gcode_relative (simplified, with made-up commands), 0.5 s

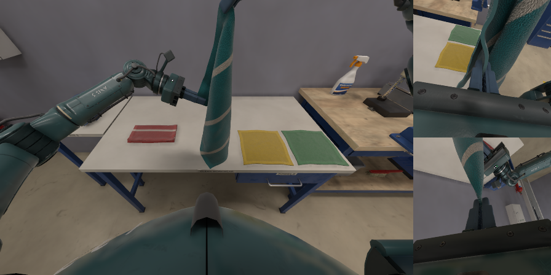R 492 -43 1427, 42 57 -71, -78 62 5, 4. L 525 17 1193, -3 -92 -39, -100 3 -1, 3. Base. Head 0 46. Camera 110 0 1438, 70 0 -72, 0 -100 0

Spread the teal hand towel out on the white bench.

T1 G91 G1 X-15.8 Y-27.1 Z-18.9 A0.5 B0.5 C0.5 S6.1
T2 G91 G1 X-17.4 Y45.0 Z29.9 A5.3 B-0.1 C0.8 S0.0
